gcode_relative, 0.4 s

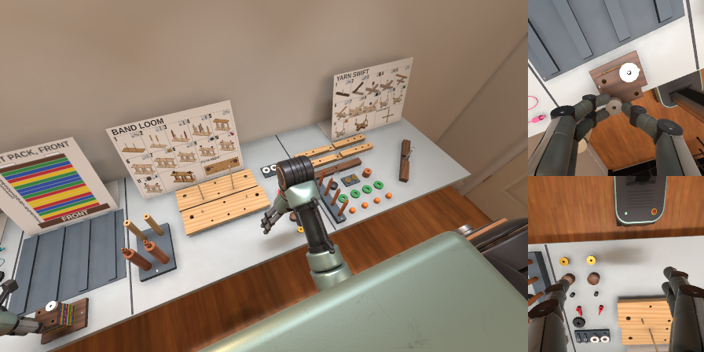R 393 -216 135, 0 0 -100, 0 100 0, 126, tips 0 -75 146, 12 74 147, -12 74 147. L 383 493 100, 0 0 -100, -45 -89 1, 14, tips 0 16 145, 12 -16 146, -12 -16 146. Base. Camera 122 -26 787, 56 -23 -80, -38 -92 0

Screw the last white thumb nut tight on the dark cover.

T2 G91 G1 X-1.2 Y0.8 Z0.1 A-0.1 B-0.4 C-47.8 S0.2
